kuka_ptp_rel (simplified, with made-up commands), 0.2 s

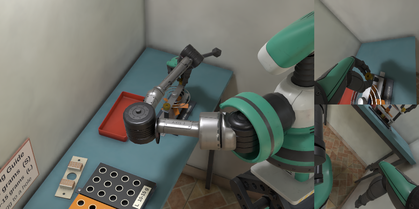R joints -41 42 3 136 43 -45 -25, 262 -200 693, 0 0 -100, 70 71 0, 96, tips 15 -12 123, 21 106 124, 4 106 125, -12 107 122, -28 104 102. L joints 89 48 -82 119 54 -73 59, 507 83 920, -1 0 -100, -97 25 1, 18, tips 15 -30 124, 23 -64 125, 6 -62 125, -10 -42 56, -22 -42 51. Torso joints 215. Base. Camera -554 938 2123, 59 -41 -70, -57 -82 0

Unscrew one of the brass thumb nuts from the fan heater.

L: PTP_REL {A1 -0.35, A2 -7.78, A3 0.24, A4 -2.32, A5 -5.12, A6 -17.30, A7 22.43}
L: GRIP(3.1)
